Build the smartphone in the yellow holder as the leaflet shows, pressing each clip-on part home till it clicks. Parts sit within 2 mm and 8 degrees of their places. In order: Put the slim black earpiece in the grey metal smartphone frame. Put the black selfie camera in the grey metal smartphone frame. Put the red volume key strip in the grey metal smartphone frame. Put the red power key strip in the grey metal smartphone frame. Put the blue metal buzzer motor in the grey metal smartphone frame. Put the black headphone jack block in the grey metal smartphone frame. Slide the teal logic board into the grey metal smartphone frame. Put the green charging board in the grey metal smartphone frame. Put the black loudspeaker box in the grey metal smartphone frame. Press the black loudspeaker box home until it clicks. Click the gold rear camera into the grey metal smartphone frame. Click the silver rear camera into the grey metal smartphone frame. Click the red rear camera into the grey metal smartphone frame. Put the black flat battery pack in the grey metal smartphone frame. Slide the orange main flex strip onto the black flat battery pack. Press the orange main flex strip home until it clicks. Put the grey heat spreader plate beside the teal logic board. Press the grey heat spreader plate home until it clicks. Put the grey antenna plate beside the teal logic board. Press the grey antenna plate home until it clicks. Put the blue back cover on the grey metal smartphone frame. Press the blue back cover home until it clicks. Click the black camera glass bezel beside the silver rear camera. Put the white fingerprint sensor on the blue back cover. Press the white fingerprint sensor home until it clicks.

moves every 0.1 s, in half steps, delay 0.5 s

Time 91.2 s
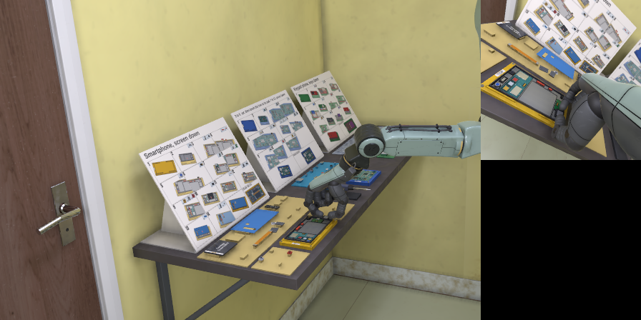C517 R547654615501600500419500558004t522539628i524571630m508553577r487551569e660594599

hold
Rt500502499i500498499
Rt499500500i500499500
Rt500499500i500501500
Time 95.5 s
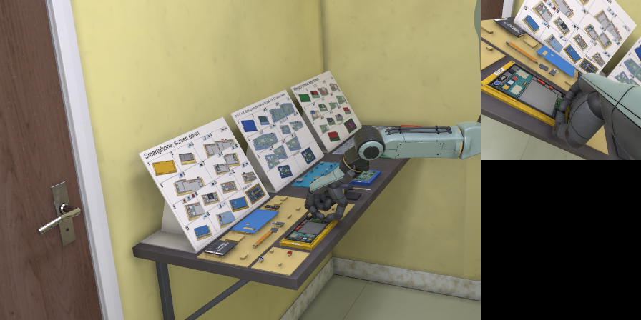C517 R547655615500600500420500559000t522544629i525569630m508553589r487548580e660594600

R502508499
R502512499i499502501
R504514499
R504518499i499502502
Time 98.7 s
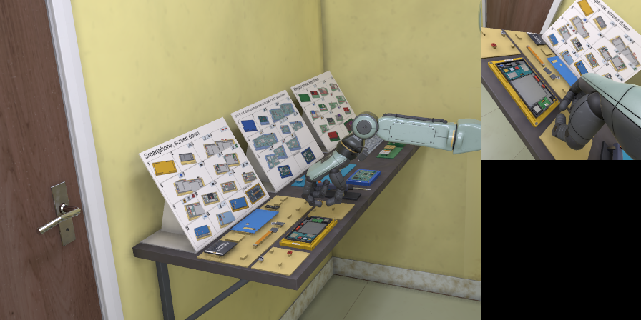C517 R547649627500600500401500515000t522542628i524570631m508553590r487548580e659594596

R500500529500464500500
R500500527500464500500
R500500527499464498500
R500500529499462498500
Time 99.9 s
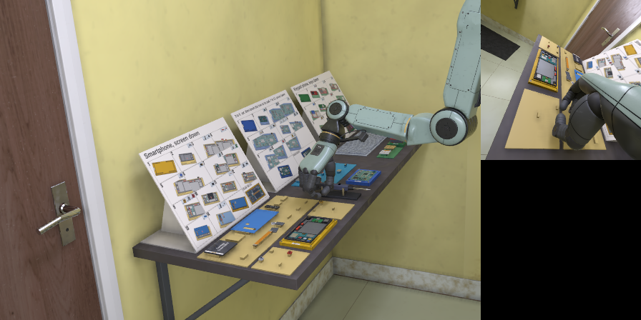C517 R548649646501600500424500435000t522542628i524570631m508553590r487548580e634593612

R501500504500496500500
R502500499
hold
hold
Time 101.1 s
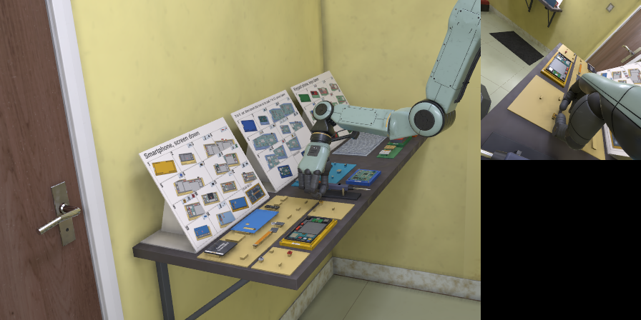C517 R548653652501600499445500416000t522542628i524570631m508553590r487548580e623589623

hold
hold
R500500500t500502500i500498500
Rt500505500i500495500
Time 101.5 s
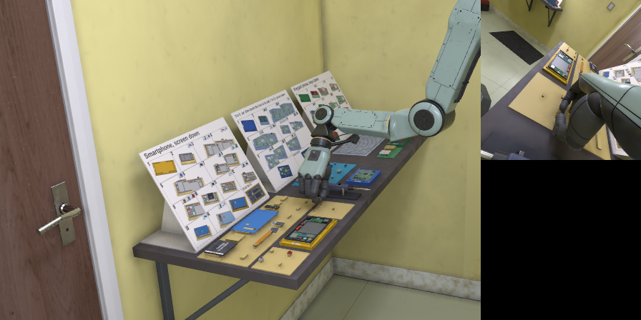C517 R548656652501600499445500416000t522542628i524570631m508553590r487548580e623589623

hold
Rt500504500i501495499
Rt500499500i500499499
Rt501502498i501497498m500500498r500500498
Rt501504498i501496498m500499496r500500496
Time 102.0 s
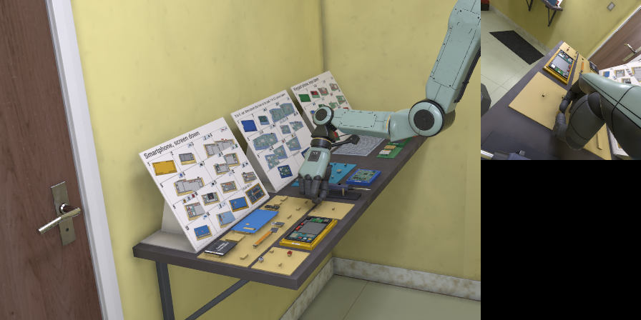C517 R548656652501600499445500416000t522543628i524569631m508553590r487548580e623589623

hold
Rm500500496r500500496
Rm500500496r500500497
R499492496m500500496r500500497
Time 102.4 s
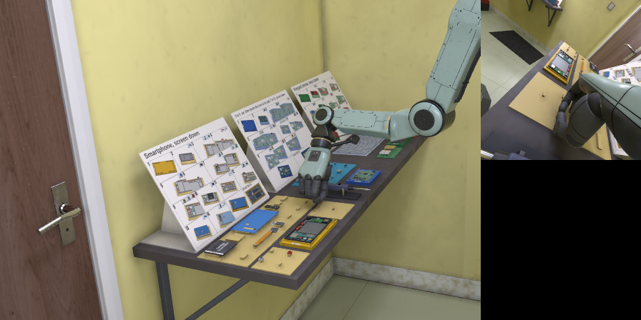C517 R548656652501600499445500416000t522545629i525566630m508553589r487548580e623589623

R497486488m500500496r500501497
R493484471
R488486453500502500500m500500497r500501497
R483488434
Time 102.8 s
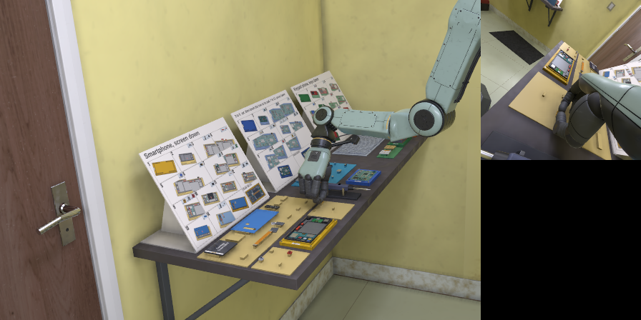C517 R548656652501600499445500416000t522546629i525565631m508552584r487548575e623589623

R478492419500502500500m500501498r500501498
R475494409500504500500
R476496405
R474496406499502502500
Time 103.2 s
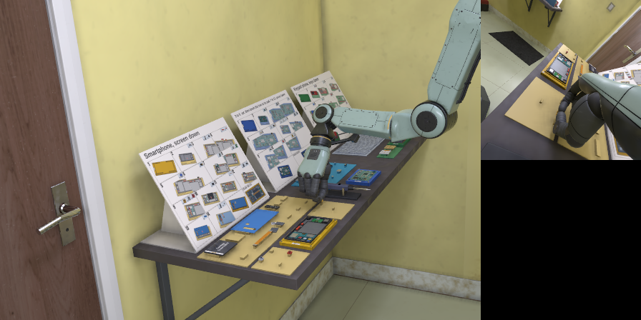C517 R547653647501600500445500417000t522546629i525565631m508552580r487549571e624590621

R474498406499504502500
R474500406
R475502407498502501500m500501499r500501499
R476502413498504501500
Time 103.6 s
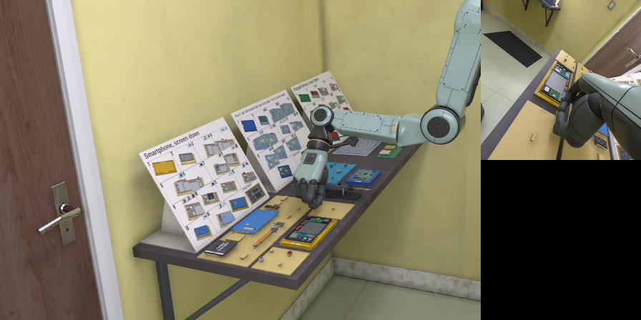C517 R542651629501600500443501418000t522546629i525566631m508553577r487550569e627592613

R479502423
R483504436
R487506450
R490506465499502502500
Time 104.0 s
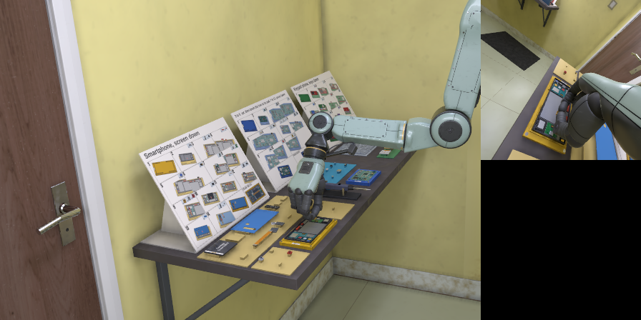C517 R536651608501600501441501419000t522546629i525566631m508553577r487550569e630593607

R493506477
hold
R499502498498500501500
hold
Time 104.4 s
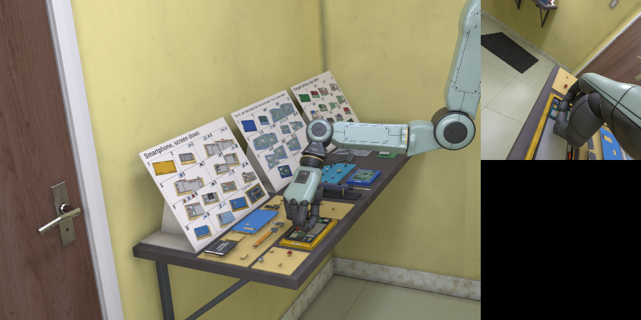C517 R532652592502600501440501420000t522546629i525566631m508554576r487551568e630593604

R500500500
hold
R500504500
R500508500500498500500
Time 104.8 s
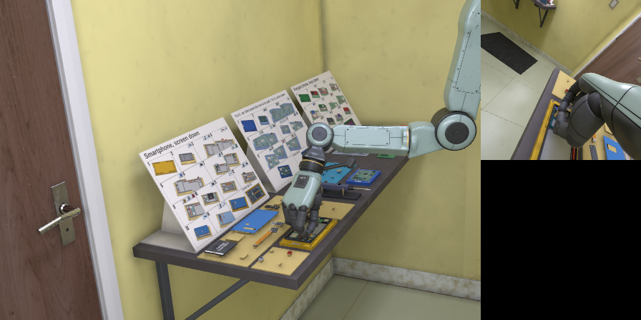C517 R531653588501600500439500420000t522546629i525566631m508554576r487551568e629593603

R500508500
R500506500500498500500
R500504500
R500502500
hold
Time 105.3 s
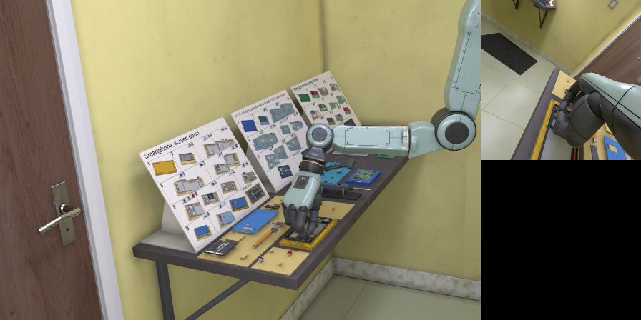C517 R531654588501600500440500420000t522546629i525566631m508554576r487551568e629593603

R500502500
hold
hold
R500504500
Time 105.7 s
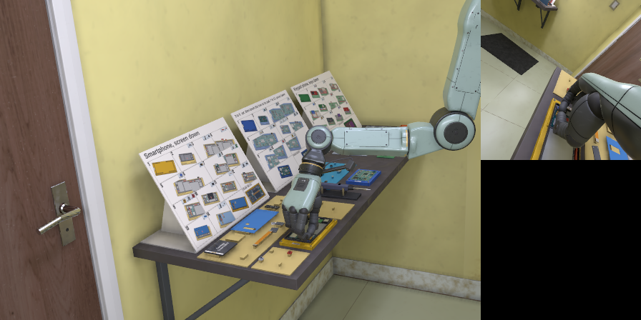C517 R531655588501600500441500420000t522546629i525566631m508554576r487551568e629593603

R502508499
R502510499
R502514501
R502516501
R504518501
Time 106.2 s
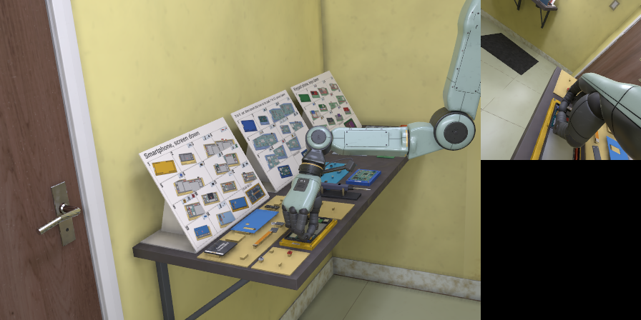C517 R531655588501600500441500420000t522546629i525566631m508554576r487551568e629593603

R504518501
hold
R502512499
R502506499
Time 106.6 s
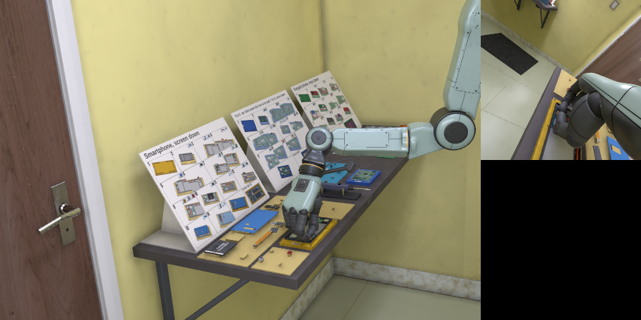C517 R531656588500600499441500420000t522546628i525566630m508554576r487551568e629593603

R500502500
R500502500
R500502500
hold
hold
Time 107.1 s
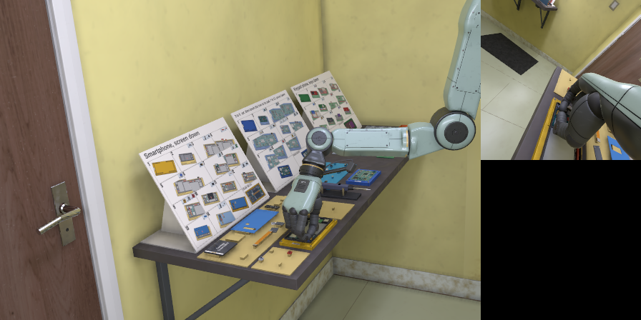C517 R531656588500600499441500420000t522546628i525566630m508554576r487551568e629593603

Rt500502499i500498499
Rt500500499i500499500
Rt500499500i500501500
Rt500499500
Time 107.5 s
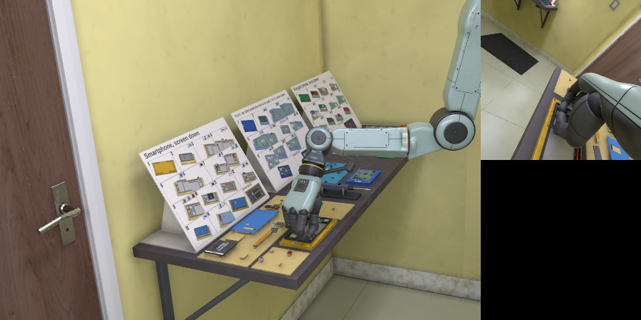C517 R531656588501600499441500420000t522545629i525565630m508554576r487551568e629593603

Rt500498500i500502500
Ri500503500
Rt500497501
Ri499503501
Ri499501501
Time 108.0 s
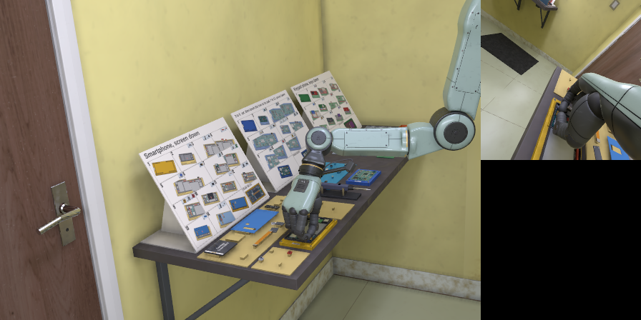C517 R531656588501600500441500420000t522545628i525565630m508554576r487551568e629593603

hold
Rt500498501i500499500
hold
Rt500501500
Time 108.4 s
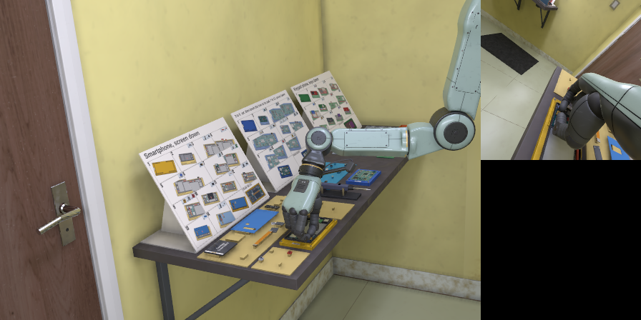C517 R531656588501600500441500420000t522543628i525568630m508554576r487551568e629593603

R500496500t500501499i501501500
R499486498
R489480493500498500500i500502500m500499504r500499503
R474478483m500498508r500499506
R454478472500498500500m500498509r500499506
R441484461500498500500i499501500m500500507r500499506
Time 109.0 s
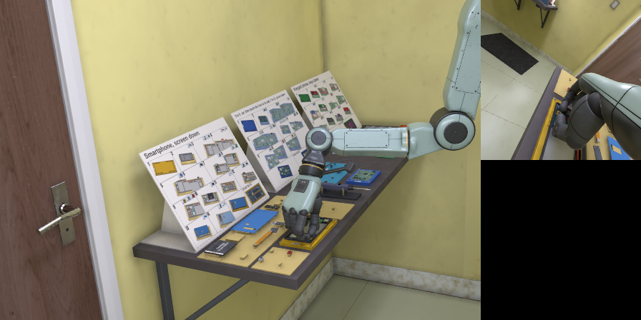C517 R531656588501600500441500420000t522542629i525568630m508554576r487551568e629593603

R431488452m500501505r500499505
R426492449498496501500r500499504
R427494453
R435498457501498502500
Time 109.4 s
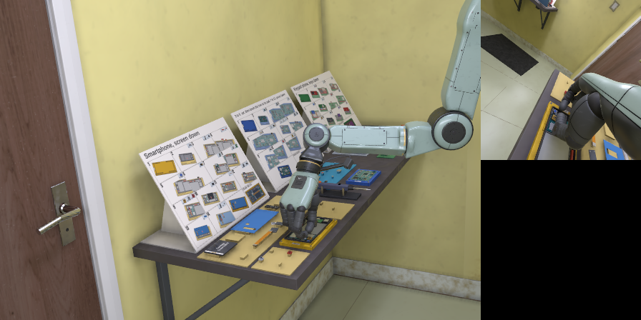C517 R528652586501600500441500419000t522543628i525570630m508553581r487550571e626592603

R445502462501498502500r500500501
R455504469499498502500
R468506478
R480508487
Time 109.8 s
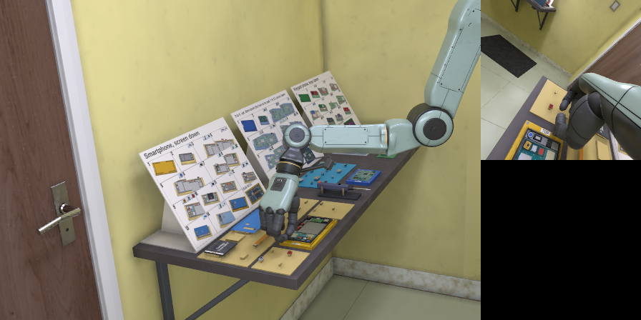C517 R514650576501600500443500418000t522543628i524571630m508553589r487549578e612588601

R489506493
hold
hold
hold
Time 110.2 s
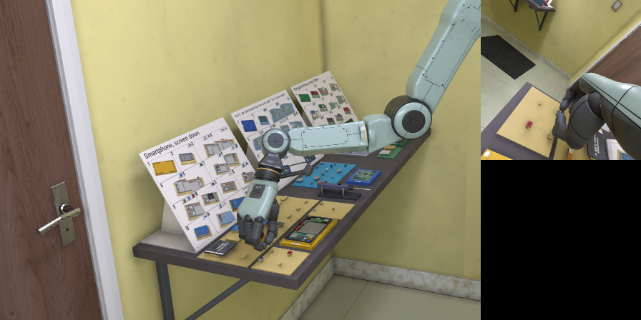C517 R501650568501600500445500417000t522543628i524571630m508553589r487549580e598582598

hold
R498510501500498500500
R500520500
R500520500
